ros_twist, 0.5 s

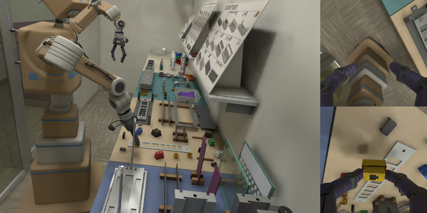R 391 -443 71, 37 16 -92, -18 98 10, 28, tips 0 -22 146, 0 23 146. L 345 236 282, 0 0 -100, 70 -71 0, 50, tips 0 34 146, 0 -33 147. Base. Camera 235 -1282 627, 26 88 -40, 96 -23 12

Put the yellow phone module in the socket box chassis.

right_twist: {linear: {x: 0.000, y: 0.120, z: 0.071}, angular: {x: 0.46, y: -0.39, z: 0.21}}
right_gripper: {position: 0.013}
right_thumb: {thumb_x: 0.000, thumb_y: 0.000, thumb_z: 0.000}
right_index: {index_x: 0.000, index_y: 0.000, index_z: 0.000}
left_twist: {linear: {x: -0.001, y: 0.000, z: 0.000}, angular: {x: 0.00, y: 0.00, z: 0.00}}
left_gripper: {position: 0.050}
left_thumb: {thumb_x: 0.000, thumb_y: 0.000, thumb_z: 0.000}
left_index: {index_x: 0.000, index_y: 0.000, index_z: 0.000}
cmd_vel: {linear: {x: 0.000, y: 0.000}, angular: {z: 0.000}}
